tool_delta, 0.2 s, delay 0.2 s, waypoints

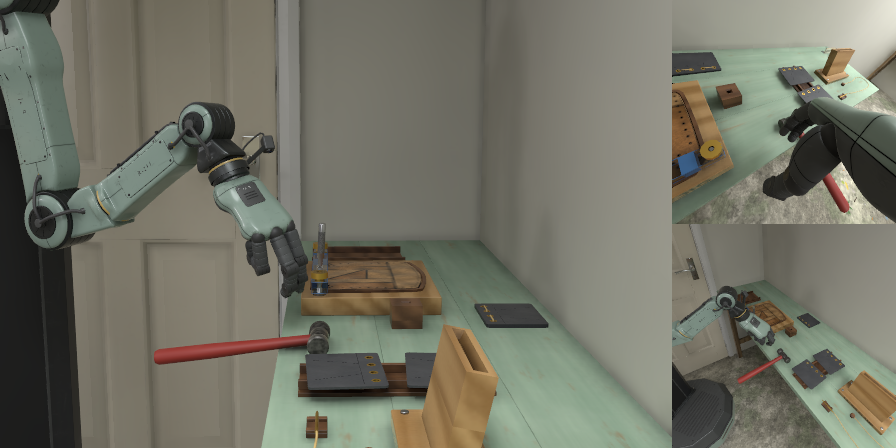R -94 301 1313, 10 96 26, 57 16 -81, 77, tips 20 5 149, 30 101 150, 8 100 150, -14 48 80. Base. Camera 1210, 0 16 99, 100 0 0

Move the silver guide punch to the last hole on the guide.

R598431492498481451468t500517500i500482500m500482500r500500500 B500500500
